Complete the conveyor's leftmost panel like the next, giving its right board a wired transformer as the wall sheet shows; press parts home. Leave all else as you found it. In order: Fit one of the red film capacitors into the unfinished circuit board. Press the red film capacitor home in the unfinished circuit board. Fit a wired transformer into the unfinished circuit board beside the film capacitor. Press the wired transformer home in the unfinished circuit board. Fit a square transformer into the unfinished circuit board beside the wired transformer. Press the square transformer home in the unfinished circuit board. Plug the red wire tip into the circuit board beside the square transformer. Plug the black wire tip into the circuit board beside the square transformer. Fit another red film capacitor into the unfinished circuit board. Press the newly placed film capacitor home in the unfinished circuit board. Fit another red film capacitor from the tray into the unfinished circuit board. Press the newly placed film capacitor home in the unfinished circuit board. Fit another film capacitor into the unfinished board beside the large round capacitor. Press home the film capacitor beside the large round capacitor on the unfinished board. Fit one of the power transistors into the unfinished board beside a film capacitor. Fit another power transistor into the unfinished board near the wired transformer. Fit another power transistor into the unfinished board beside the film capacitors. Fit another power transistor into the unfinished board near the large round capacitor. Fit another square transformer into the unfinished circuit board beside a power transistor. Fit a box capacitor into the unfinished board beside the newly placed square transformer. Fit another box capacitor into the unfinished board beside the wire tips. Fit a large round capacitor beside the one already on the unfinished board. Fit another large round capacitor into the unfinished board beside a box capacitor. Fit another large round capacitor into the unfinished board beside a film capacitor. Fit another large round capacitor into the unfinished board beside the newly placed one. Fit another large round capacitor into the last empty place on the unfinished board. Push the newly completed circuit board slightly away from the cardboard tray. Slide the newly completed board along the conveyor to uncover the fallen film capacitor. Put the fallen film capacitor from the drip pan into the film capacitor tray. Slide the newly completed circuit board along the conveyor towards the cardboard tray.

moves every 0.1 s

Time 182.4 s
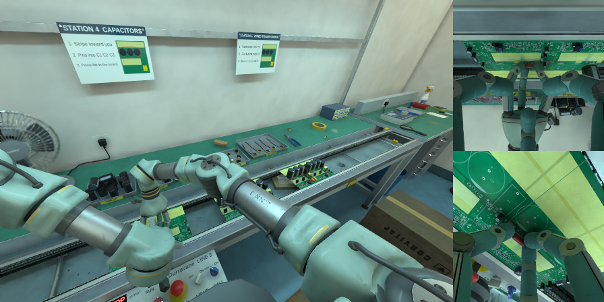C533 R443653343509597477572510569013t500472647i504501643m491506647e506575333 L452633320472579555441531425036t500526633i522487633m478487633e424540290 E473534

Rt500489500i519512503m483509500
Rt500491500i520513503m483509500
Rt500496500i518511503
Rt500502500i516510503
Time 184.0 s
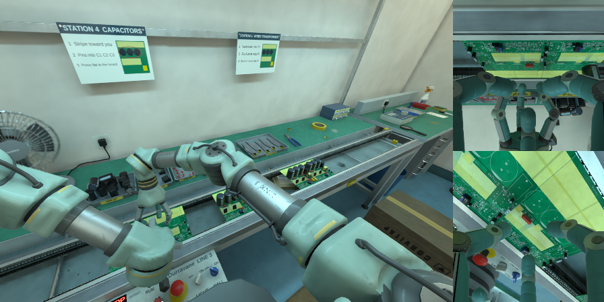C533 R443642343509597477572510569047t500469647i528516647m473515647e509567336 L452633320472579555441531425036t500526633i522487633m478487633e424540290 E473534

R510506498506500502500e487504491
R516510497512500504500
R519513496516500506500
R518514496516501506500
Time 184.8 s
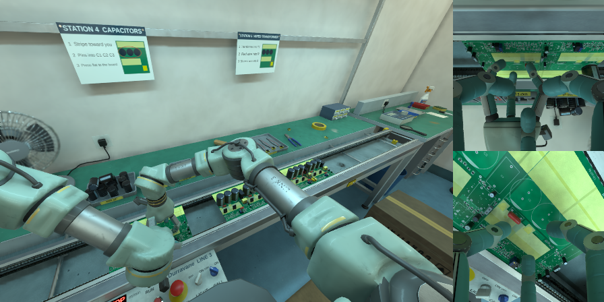C533 R449651342501600499572500569047t500469647i528516647m473515647e522569343 L452633320472579555441531425036t500526633i522487633m478487633e424540290 E473534

R501503502
R502493501
R503483500
R503476500
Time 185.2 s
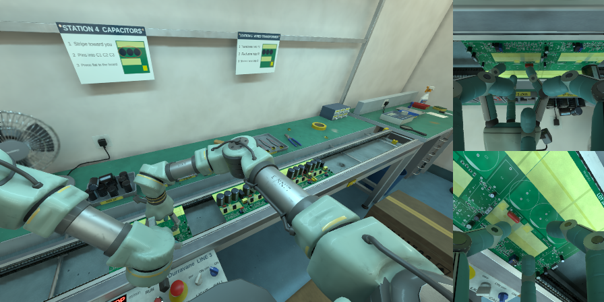C533 R448647342500600499572500569047t500469647i528516647m473515647e522568343 L452633320472579555441531425036t500526633i522487633m478487633e424540290 E473534

R502478500
R503487500
hold
hold
hold
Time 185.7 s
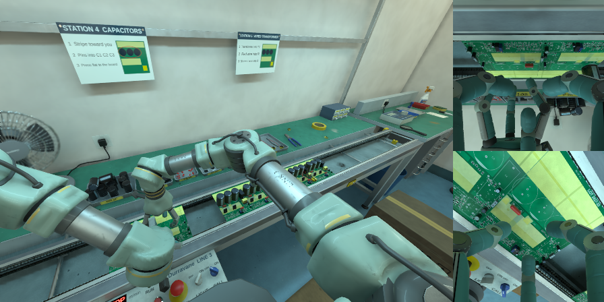C533 R448642342500600499572500569047t500469647i528516647m473515647e523564344 L452633320472579555441531425036t500526633i522487633m478487633e424540290 E473534

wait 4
R503515499
R504527498
R504530497
R503521499
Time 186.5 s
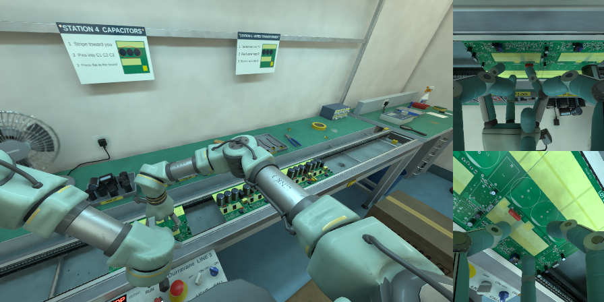C533 R449648342501600499572500569047t500469647i528516647m473515647e522568343 L452633320472579555441531425036t500526633i522487633m478487633e424540290 E473534

R501511501
R501505503
R500502504
R500501505
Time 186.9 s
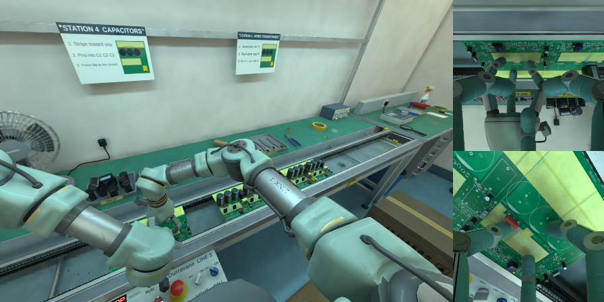C533 R448652343500600499572500569047t500469647i528516647m473515647e521570342 L452633320472579555441531425036t500526633i522487633m478487633e424540290 E473534

R500501504
R501501504
hold
hold
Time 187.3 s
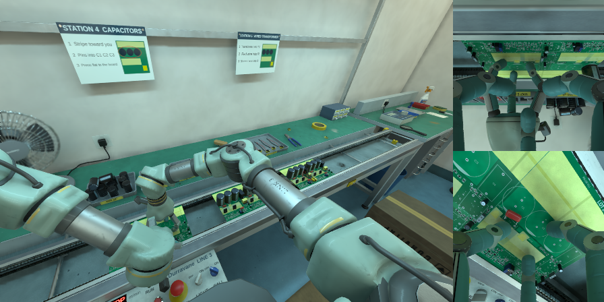C533 R448652344500600499572500569047t500469647i528516647m473515647e521570342 L452633320472579555441531425036t500526633i522487633m478487633e424540290 E473534

R504497497
R505492495
R505480496
R504472498
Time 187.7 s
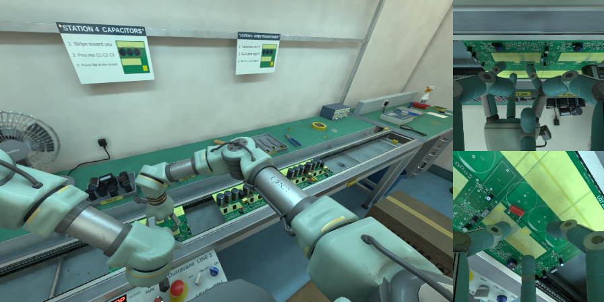C533 R448649343500600499572500569047t500469647i528516647m473515647e522568343 L452633320472579555441531425036t500526633i522487633m478487633e424540290 E473534

R502476500
hold
hold
hold
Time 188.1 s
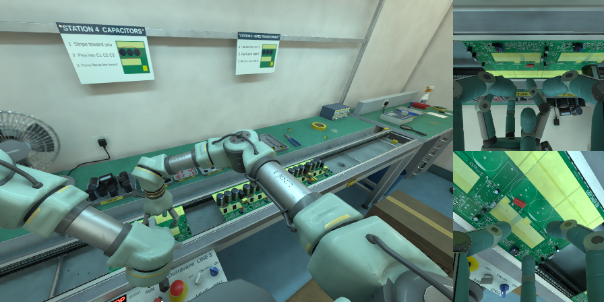C533 R448642343500600499572500569047t500469647i528516647m473515647e523563344 L452633320472579555441531425036t500526633i522487633m478487633e424540290 E473534

R511487504t500501500i499499500
R520472509
R534467518
R543476522
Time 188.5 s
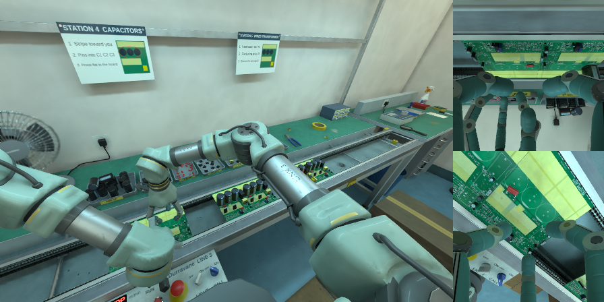C533 R454634346500600500572500570045t500470647i527515647m473515647e529558346 L452633320472579555441531425036t500526633i522487633m478487633e425540290 E473534

R549482526
R549483527
R549483526
R549483526
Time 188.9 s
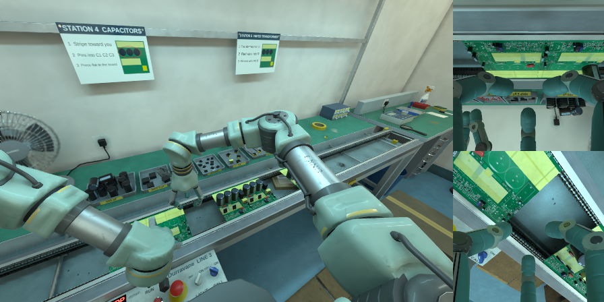C533 R471627355500600500572500570045t500470647i527515647m473515647e546552349 L452633320472579555441531425036t500526633i522487633m478487633e424540290 E473534

R549484526
R548484526
R541487521
R531490516
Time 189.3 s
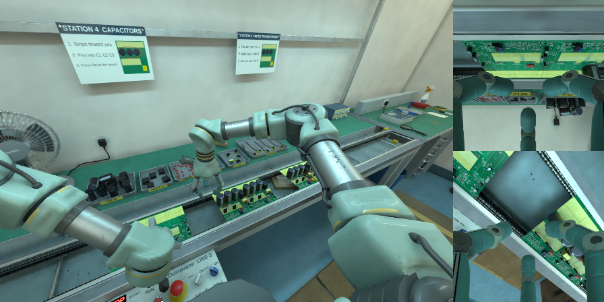C533 R488621365500600500572500569045t500470647i527515647m473515647e561548350 L451633320472579555441531425036t500526633i522487633m478487633e424540290 E473534

R517495509
hold
R502500501
hold
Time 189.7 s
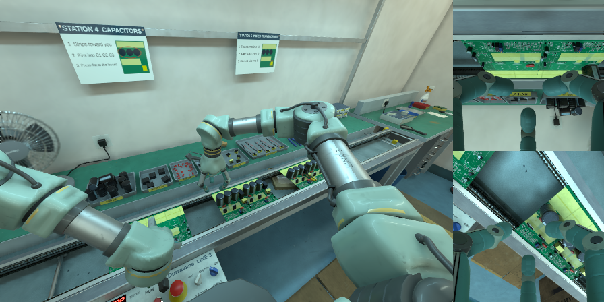C533 R492619367500600499572500569045t500470647i527515647m473515647e565547349 L451633320472579555441531425036t500526633i522487633m478487633e424540290 E473534

hold
L500501505500491493500t500497500i496503500m503502500
L498501508501481485500t500496500m504503500
L495501510501474480500i495503500m504503500
